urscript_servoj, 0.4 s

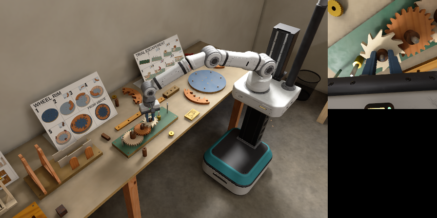R joints 26 65 50 0 65 89, 714 -319 55, 0 1 -100, 90 -43 0, 23. Torso joints 563. Base. Camera 1434 483 1113, -53 -51 -67, -69 72 0
servoj([0.4554, 1.1360, 0.8799, 0.0040, 1.1300, 1.5583])
rq_move(203)
set_torso([0.563])
set_base([0.000, 0.000, 0.0000])

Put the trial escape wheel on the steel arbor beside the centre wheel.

servoj([0.4548, 1.1367, 0.8820, 0.0037, 1.1291, 1.5590])
rq_move(175)
